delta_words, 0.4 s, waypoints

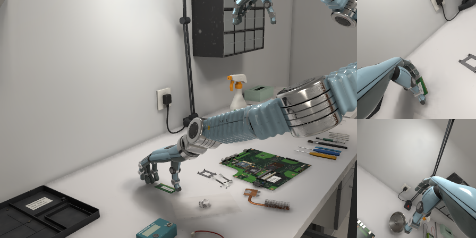R 247 32 1239, 0 100 0, -79 0 61, 108, tips 16 23 126, 25 155 127, 7 155 127, -11 156 122, -28 156 103. L -55 468 959, 0 100 0, 74 0 -67, 77, tips 16 -43 128, 25 -136 127, 7 -136 127, -11 -136 122, -28 -139 106. Camera 491, -1 28 96, 100 4 0

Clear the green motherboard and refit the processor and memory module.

R right 0 L left 1 down 9 open 1t500500500i500500500m500500500r500500500l500500500
